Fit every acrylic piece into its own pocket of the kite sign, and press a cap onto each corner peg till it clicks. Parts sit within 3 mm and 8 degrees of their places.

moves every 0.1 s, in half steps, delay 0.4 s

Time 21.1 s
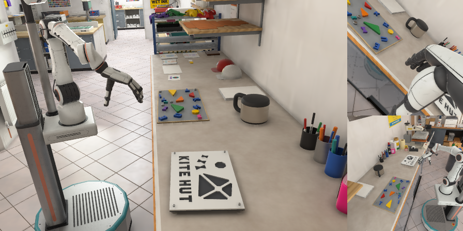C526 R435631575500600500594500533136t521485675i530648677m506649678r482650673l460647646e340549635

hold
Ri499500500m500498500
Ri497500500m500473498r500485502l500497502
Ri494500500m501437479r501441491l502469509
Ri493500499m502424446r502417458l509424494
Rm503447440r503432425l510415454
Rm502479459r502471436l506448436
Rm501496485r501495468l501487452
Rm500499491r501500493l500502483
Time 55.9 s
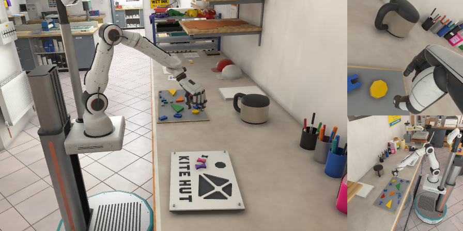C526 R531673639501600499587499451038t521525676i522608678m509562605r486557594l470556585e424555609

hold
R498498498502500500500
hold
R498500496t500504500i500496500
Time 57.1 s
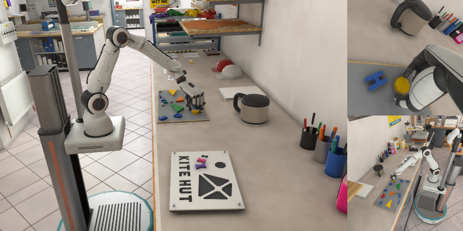C526 R532683653501600499586499450029t521531676i521602678m509562605r486557594l470556585e430560616

Rt500504499i500492499m500500498r500500498l500500498
Rt501507498i501488498m500499495r500500496l500500496
Rt501509498i501489498r500500496l501500496
Rm500500495r500500496l501501496
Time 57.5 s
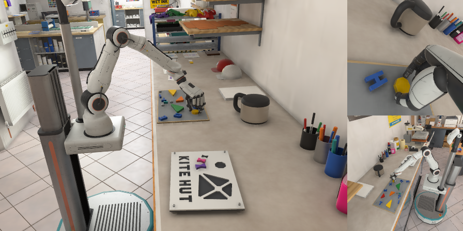C526 R532683653501600500586499450025t521535677i522601678m509562605r486557594l470556585e430560616

Ri501492498m500500495r500500496l501501496
Ri501492498m500500496r500500496
R498498496m500500496r500501496l500501497
R498498494m500500496r499501496l500501497
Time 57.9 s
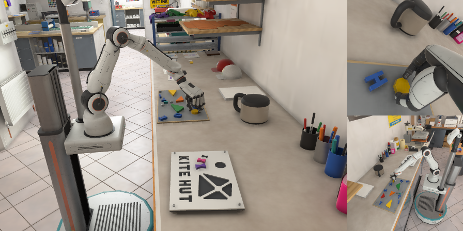C526 R532683653501600500586499450023t521534676i522597678m509561601r486557590l470556581e430560616

Rm500500496r499501496l500501497
Rm500501496r499501496l500501497
hold
Rm500502498r500502498l500501498
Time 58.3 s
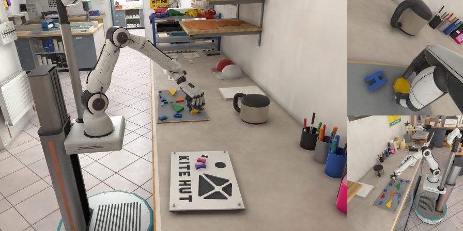C526 R532683653501600500586499450023t521534676i522597678m509561595r487557585l470558576e430560616

R498488494
R500474486
R503460458500496500500m500501499r499502499
R506454424500492500500
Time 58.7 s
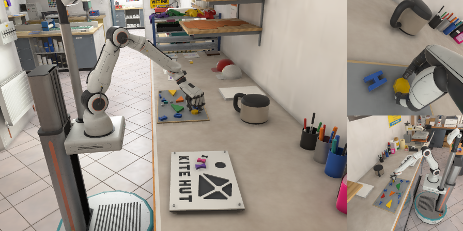C526 R532683653501600500586499450024t521534676i522597678m509562590r486558581l469559573e430560616

R512458392502490500500
R513470374500488500500
R513484368500486500500
R515492366500486500500
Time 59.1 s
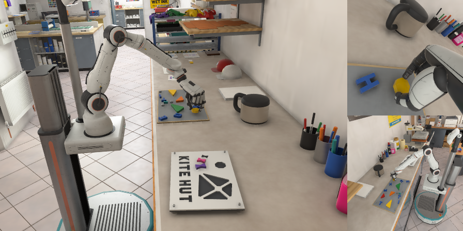C526 R532679649501600499587499451025t521534676i522597678m509564589r486560580l469559572e428558613

R515496364500488498500
R515498364498488498500
R513496370498488498500
R513496378498490498500
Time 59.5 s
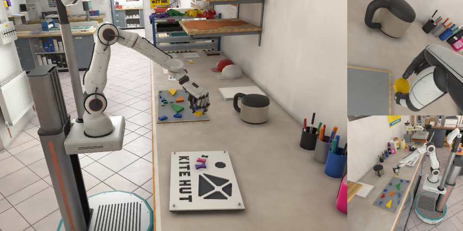C526 R535672620500600500592500461025t521534676i522597678m509564589r485561579l469559572e421553601

R511498384498490498500
R510498398498492500500
R510496406498492500500
R510496408498492498500
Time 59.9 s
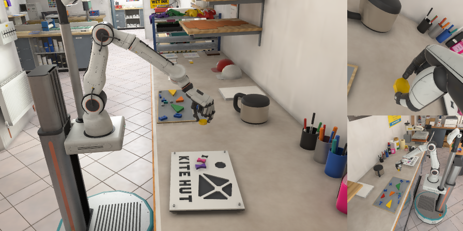C526 R538672595500600501595500469025t521534676i522597678m509564589r485561579l469559572e419551593

R508498408498492498500
R508498408498492498500
R510496404498490498500
R508498402498490500500
